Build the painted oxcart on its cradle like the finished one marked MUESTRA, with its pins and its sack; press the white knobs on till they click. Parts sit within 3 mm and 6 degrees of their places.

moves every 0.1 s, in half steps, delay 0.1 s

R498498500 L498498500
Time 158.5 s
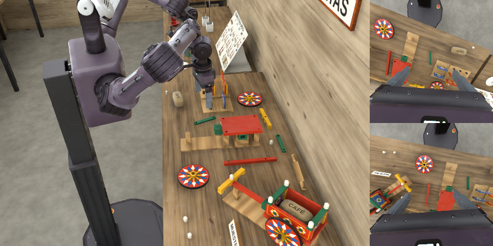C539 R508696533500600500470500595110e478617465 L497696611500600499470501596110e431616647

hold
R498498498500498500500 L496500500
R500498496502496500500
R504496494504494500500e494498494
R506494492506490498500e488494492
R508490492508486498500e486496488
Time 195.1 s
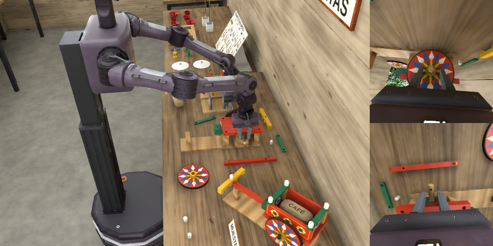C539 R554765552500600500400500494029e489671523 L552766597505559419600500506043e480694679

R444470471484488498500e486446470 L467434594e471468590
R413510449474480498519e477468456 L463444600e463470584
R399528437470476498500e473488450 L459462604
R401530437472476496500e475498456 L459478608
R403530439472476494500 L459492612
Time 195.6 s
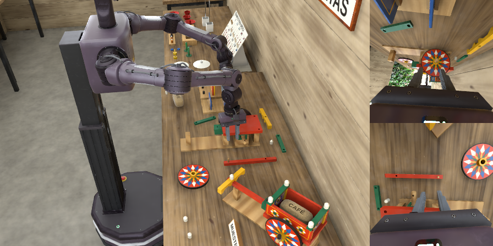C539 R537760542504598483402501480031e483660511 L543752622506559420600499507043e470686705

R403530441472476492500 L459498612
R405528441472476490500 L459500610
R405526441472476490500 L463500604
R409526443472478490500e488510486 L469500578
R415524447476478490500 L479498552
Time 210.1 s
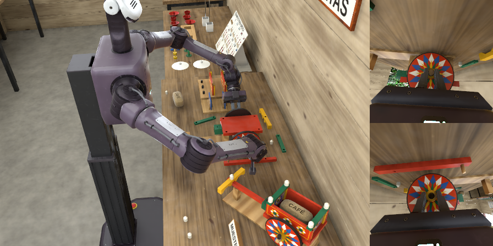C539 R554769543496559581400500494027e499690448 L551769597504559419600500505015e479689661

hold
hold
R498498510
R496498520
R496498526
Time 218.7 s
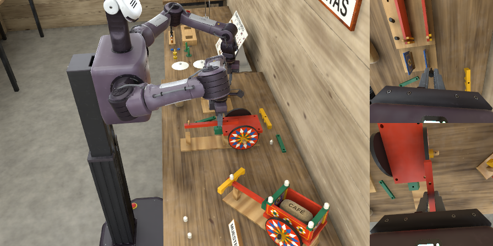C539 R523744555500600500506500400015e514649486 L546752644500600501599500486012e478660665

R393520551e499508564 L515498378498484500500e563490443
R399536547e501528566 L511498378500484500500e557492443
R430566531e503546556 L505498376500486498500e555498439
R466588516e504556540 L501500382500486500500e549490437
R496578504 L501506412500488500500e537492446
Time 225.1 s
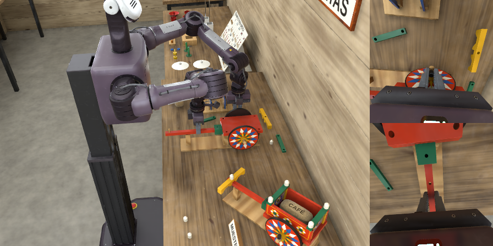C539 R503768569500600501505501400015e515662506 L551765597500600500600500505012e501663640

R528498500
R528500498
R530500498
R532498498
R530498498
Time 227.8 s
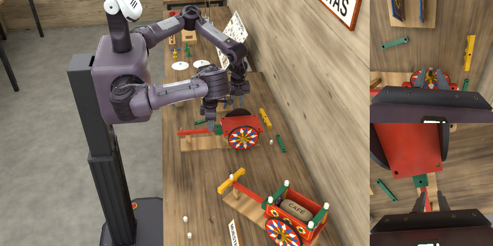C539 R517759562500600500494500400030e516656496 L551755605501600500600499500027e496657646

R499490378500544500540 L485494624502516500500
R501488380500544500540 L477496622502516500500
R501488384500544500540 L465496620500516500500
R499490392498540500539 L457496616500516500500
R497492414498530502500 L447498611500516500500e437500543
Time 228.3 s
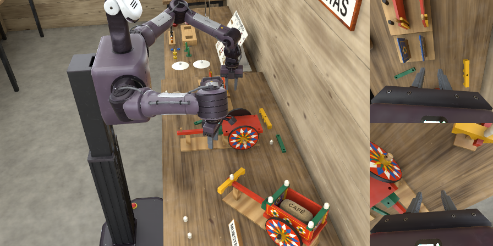C539 R518755527501600501451501413062e508654458 L545752641500600500599500483033e477656665

R499494442500522500500 L439502609502516500500e432500541
R500496468500512500500 L433504605502516500500
R500498484 L429508601500516500500e422526537
R500498494498502500500 L425512597500516500500e422532531
R498500498 L423520593502516500500e430538523
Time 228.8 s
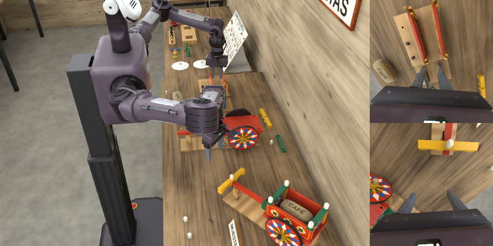C539 R518754516500600500439500421080e503654450 L527754671501600500595499468033e455660676

R498500498500500500500 L431540577502518500500e446536515
L443560559500516500500e468528508
L470562534500512500500
L490554510502508500500
L500532498502506500500
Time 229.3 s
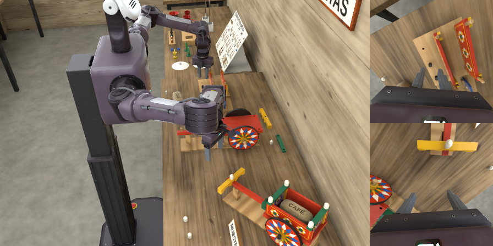C539 R518754516500600500439500421080e503654450 L513767687500600500589500455033e447667678

L498514496
hold
L496500498
hold
hold
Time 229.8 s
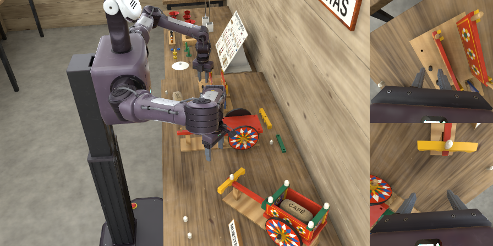C539 R518754516500600500439500421080e503654450 L513771687500600500589500454033e448667677

hold
hold
L498496498
L498494498
hold
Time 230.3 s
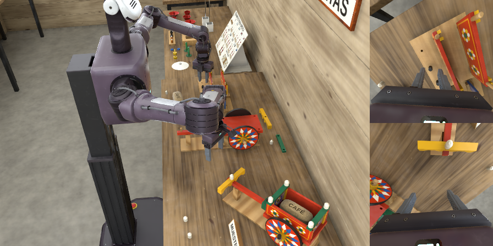C539 R518754516500600500439500421080e503654450 L513771687500600500589500454033e448667677

hold
hold
L496516498
L494536496
L494542496
L496536496
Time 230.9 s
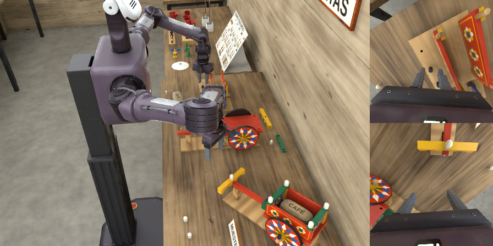C539 R518754516500600500439500421080e503654450 L513775687500600500589500454033e449668677

L498522498
L498510498498500500468
hold
hold
hold
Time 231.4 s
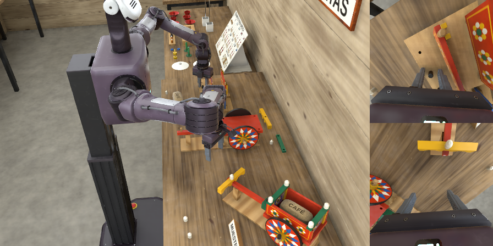C539 R518754516500600500439500421080e503654450 L513781687500600499589500454033e452669677

hold
hold
L498494498
L496478498
L498458496
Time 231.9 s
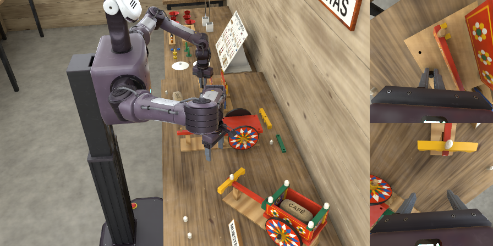C539 R518754516500600500439500421080e503654450 L513781687500600500589500454012e452669677

L502436486502506500500
L508418472502514500500
L519408452500520500500
L527410434500526500500
L533430416500528502500
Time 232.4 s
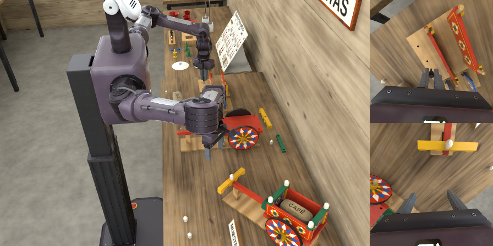C539 R518754516500600500439500421080e503654450 L515763681501600500584499446012e446667678

L539452400500528502500
L539468390500528500500
L535478386500528500500
L531486384498528500500
L527490382498528500500e574482469
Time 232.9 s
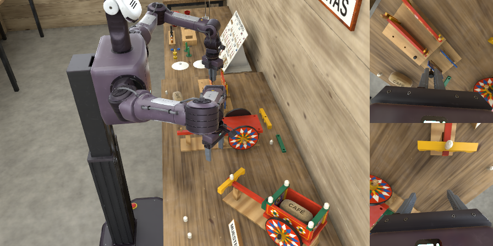C539 R518754516500600500439500421080e503654450 L526750654500600501567500425012e458662675

L521494380500528500500e578472461
L515496380500526500500e575470457
L507498380500526500500
L501498380500528500500
L493498380498528500500
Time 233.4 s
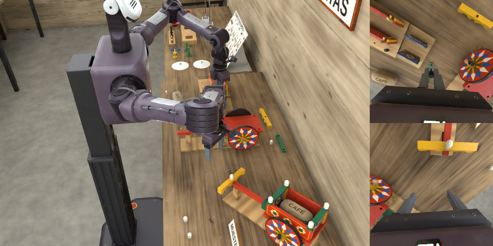C539 R518754516500600500439500421080e503654450 L532749622500600501545501411012e477656665

L487498380498528500500e565484437
L483498382500528500500e563472429
L479498384500528500500e559480423
L477498386500526500500e553490425
L477500394500524500500
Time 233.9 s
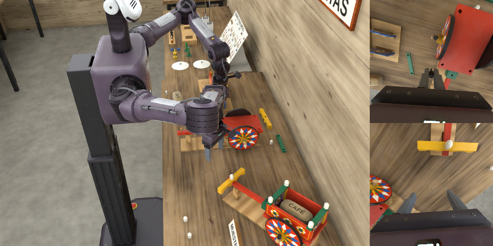C539 R518754516500600500439500421080e503654450 L529749586500600501517501401012e497652643

L481508422498518500500
L487514454498512500500
L492512482
L498508498
L498504502
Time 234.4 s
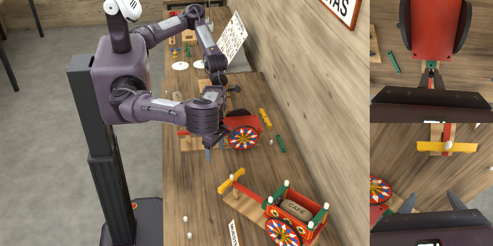C539 R518754515500600500439500421080e503654450 L526751570500600500504500400012e503653634

hold
hold
hold
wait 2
L498500504
hold
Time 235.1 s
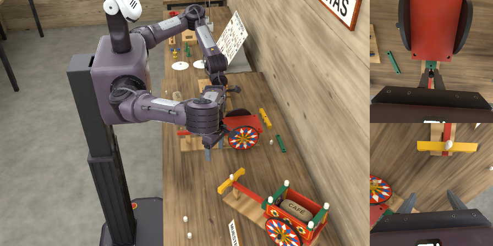C539 R518754516500600500439500421080e503654450 L526752571500600500505500400012e503654634

L496500504
hold
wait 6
L498500500
L498502500
L500506500
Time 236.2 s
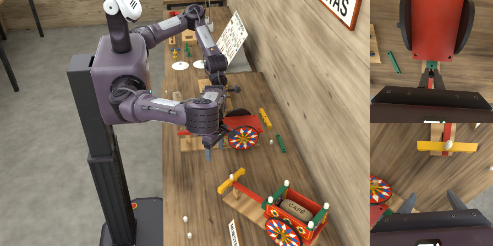C539 R518754516500600500439500421080e503654450 L526752571500600500505500400012e503654634

L500508500
L500508500
L500506500500498498500
L500506500
L498508500
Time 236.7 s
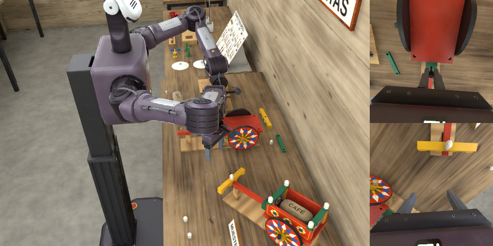C539 R518754516500600500439500421080e503654450 L526754571500600500505500400012e503655634

L500508500
L500508500
L498508500
L496508500
L498510500
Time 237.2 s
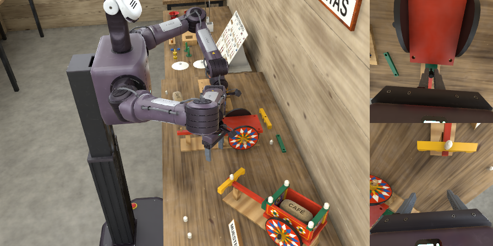C539 R518754516500600500439500421080e503654450 L527757571500600500506500400012e504656633

L498510500
L498508502
L498508502
L498510500
L498510500
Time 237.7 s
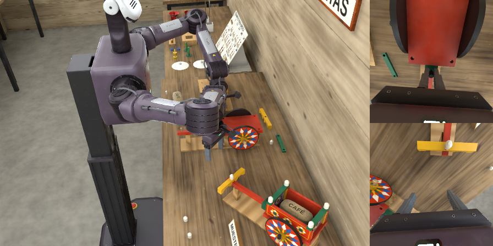C539 R518754516500600500439500421080e503654450 L527760571501600500505500400012e504658633

L498508500
L498504500
hold
hold
L498500500500500500515
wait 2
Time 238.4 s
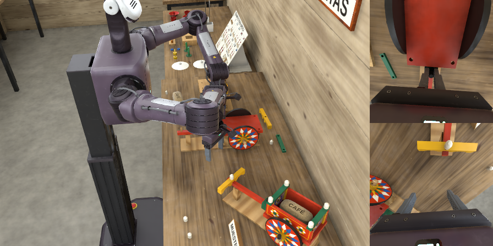C539 R518754516500600500439500421080e503654450 L527762571500600500505500400012e504659632

hold
hold
L496498502
L496496502
L498480502
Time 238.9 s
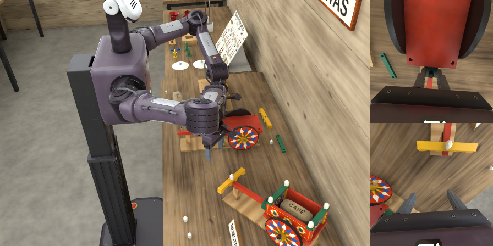C539 R518754516500600500439500421080e503654450 L526762571500600500505500400027e504659633

L498462506
L494454540500494500500e478468538
L489458580500488500503
L485466606500486500500
L483476618500484500506
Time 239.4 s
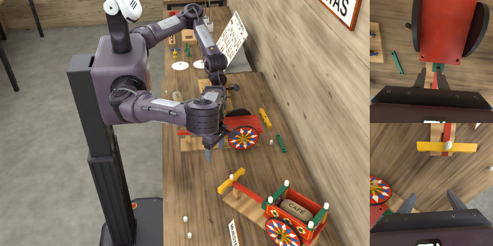C539 R518754515500600500439500421080e503654450 L525752582501600500511500401027e495653646

L485484620500484500500
L485488618500484502500
L485492616500484502500e421506565
L485496616500484500500e419506555
L485500616502484500500e421518549
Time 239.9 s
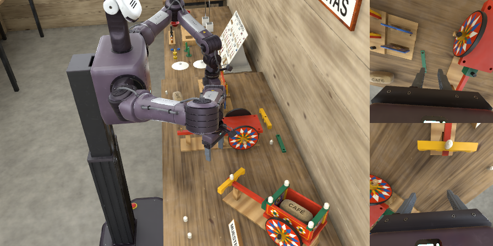C539 R518754516500600500439500421080e503654450 L522749612500600499525499403033e477654665

L485504616502482500500e424522541
L487514616500482500500
L487524614500484500500
L487538608502484500500
L487550602502484500500
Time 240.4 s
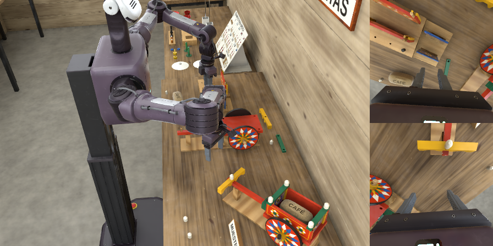C539 R518754516500600500439500421080e503654450 L517753647500600499541499409033e452662676

L487560592502484500500
Re502498502 L489564582502486500500e490524502
L491554562500488498500
L494538542500492498500
L498518522502496498500
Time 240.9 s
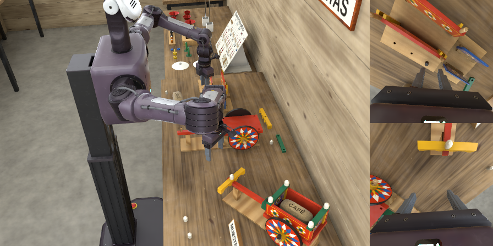C539 R518754516500600500439500421080e503654450 L514768668500600499552500415033e448667677

L498506508502498500500
L498500500
hold
hold
hold
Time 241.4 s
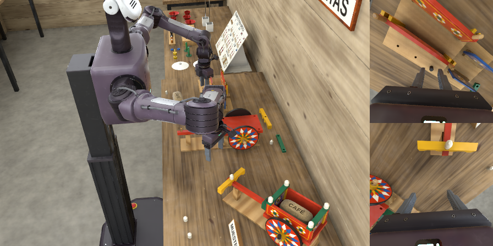C539 R518754516500600500439500421080e503654450 L514771672500600500554500416033e449667677

hold
L498496496
L498496494
hold
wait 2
L496516496
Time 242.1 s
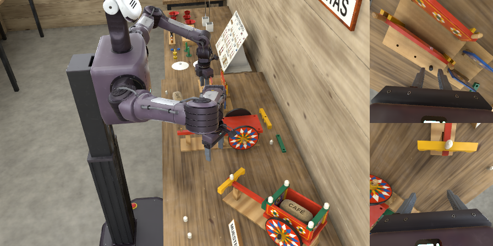C539 R518754516500600500439500421080e503654450 L514771671500600500554500416033e449667677

L496534494
L496542496
L498536498
L498524498
L498510498500500498468
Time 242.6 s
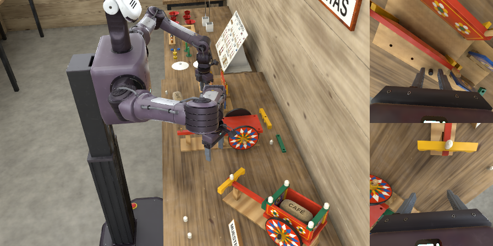C539 R518754516500600500439500421080e503654450 L514780671500600500554500416033e453669676

hold
hold
hold
hold
hold
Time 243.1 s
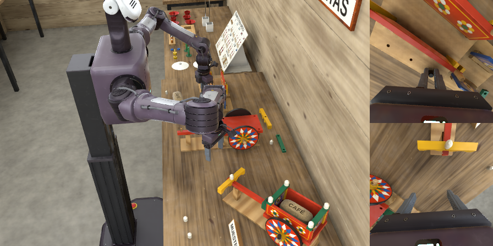C539 R518754516500600500439500421080e503654450 L514781671500600500554500416012e452669677

L500494498
L500478498
L500456498500502500500
L498426498500510500500
L498402498500522500500
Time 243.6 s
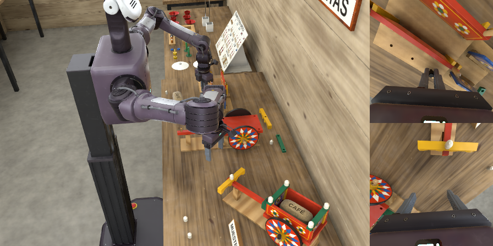C539 R518754516500600500439500421080e503654450 L514775671500600500553500415012e448668677

L500386496500532500500
L504382490500538502500
L522398470500540502500
L545418451500540502500e554462489
L563438433502540502500e582444479
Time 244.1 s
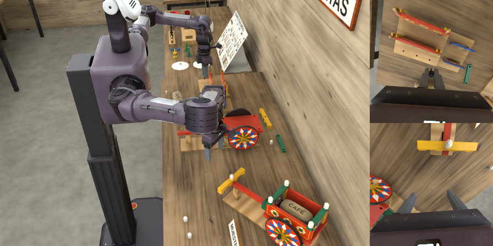C539 R518754516500600500439500421080e503654450 L518746667501600499523499403012e449663677

L575452421502540500500e592444469
L577466411500542500500e596452459
L575474407500542500500e599460449
L573480405500542500500e595464441
L573486399498542498500e593462429
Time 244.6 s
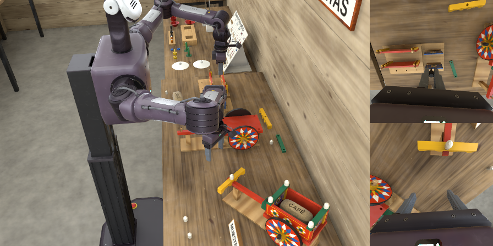C539 R518754516500600500439500421080e503654450 L537736647500600500487500401012e469652669

L567488397498542498500e585466423
L561488393500540498500
L553492389500540500500
L545496385500542500500
L535498380500542498500
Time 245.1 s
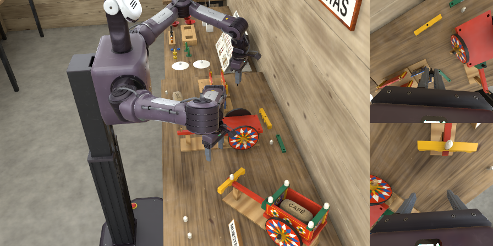C539 R518754516500600500439500421080e503654450 L557734615499600500446500416012e494644644

L523500378500542498500
L511500378500542498500
L497502378500542500500
L487504376498542500500e527498414
L479508378498542500500
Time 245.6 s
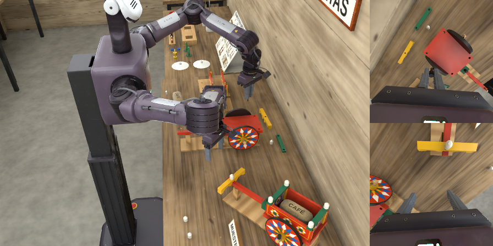C539 R518754516500600500439500421080e503654450 L562734581500600500417500444012e504644622

L473514382500542500500
L467520384500542500500
L471542404498540500500
L477570430498540498500
L486576462498532498500
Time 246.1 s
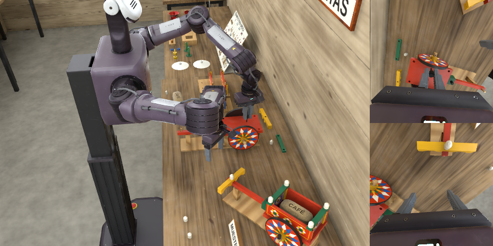C539 R518754515500600500439500421080e503654450 L555742550500600500402500480012e508648602

L492564488500520500500
L498540504500510500500
L498520504
L498506504
hold
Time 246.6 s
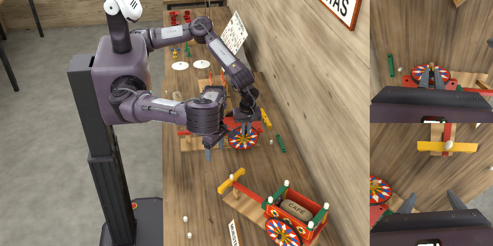C539 R518754516500600500439500421080e503654450 L554755547500600500400500494012e509654599

hold
hold
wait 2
L496498504
L496500506
hold
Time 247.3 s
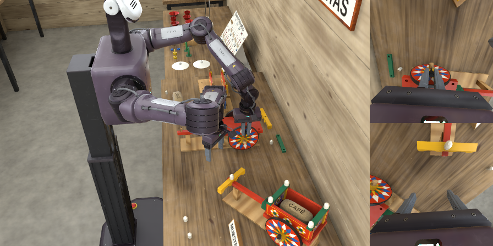C539 R518754515500600500439500421080e503654450 L554755547500600500400500494012e509654599

hold
hold
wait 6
L498502504
L498506504
L496508504
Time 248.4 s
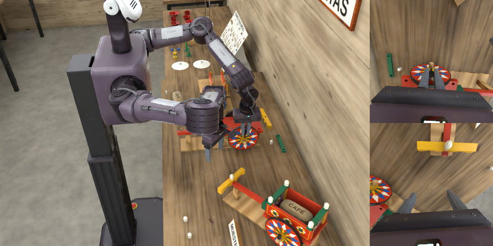C539 R518754515500600500439500421080e503654450 L554756548500600500400500494012e509654600

L496508504
L498508504500502498500
L498508504
L496508504
L496506504
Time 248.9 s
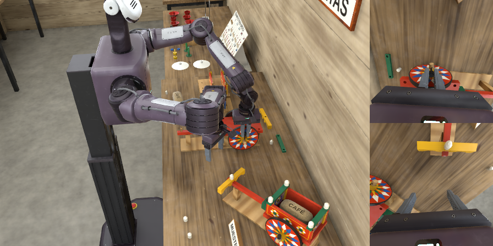C539 R518754515500600500439500421080e503654450 L554759548501600500400501495012e510655600

L498504502
L498504502
hold
L496502502
hold
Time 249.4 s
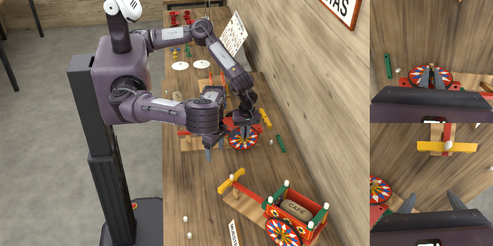C539 R518754515500600500439500421080e503654450 L554760549501600500400501495012e510656600

L498502502
L498506502
L498510502
L498510502
L498508502
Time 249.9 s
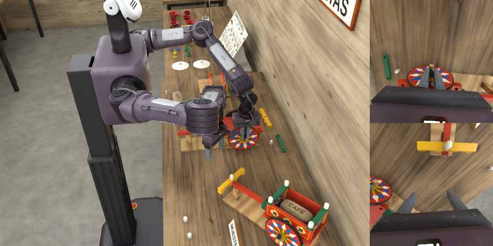C539 R518754515500600500439500421080e503654450 L554762548500600500400500495012e510658599

L496508502
L496508502
L496508502
L498508502
hold
